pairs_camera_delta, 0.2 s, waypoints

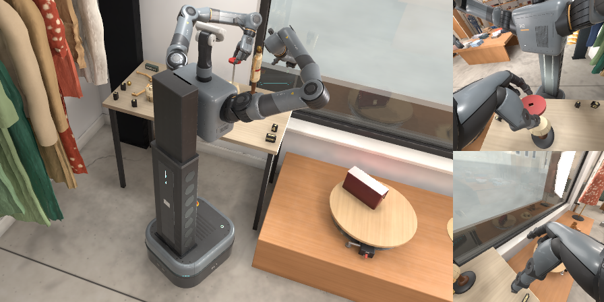R 282 -419 1885, -12 29 95, 99 -2 13, 67, tips 17 -10 123, 29 103 124, 6 44 75, -13 40 67. L 50 -481 2086, -46 65 60, -13 -72 68, 29, tips 18 -15 123, 26 -76 125, 6 -45 63, -14 -42 56. Base. Camera 1428, 8 -73 -68

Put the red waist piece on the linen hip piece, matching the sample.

R: position x=+0 y=+0 z=+0 grip=-1 thumb thumb_x=+0 thumb_y=+0 thumb_z=+0 index index_x=+0 index_y=+0 index_z=+0 middle middle_x=+0 middle_y=+1 middle_z=+0 ring ring_x=+0 ring_y=+0 ring_z=+0 | L: position x=-1 y=+4 z=+4 rotation rx=-0.5 ry=+0.1 rz=-0.2 grip=-15 thumb thumb_x=+2 thumb_y=-12 thumb_z=-2 index index_x=-1 index_y=+11 index_z=-2 middle middle_x=+0 middle_y=+0 middle_z=+1 ring ring_x=+0 ring_y=+0 ring_z=+0 | base forward=+0 left=+0 turn_left=+0.0
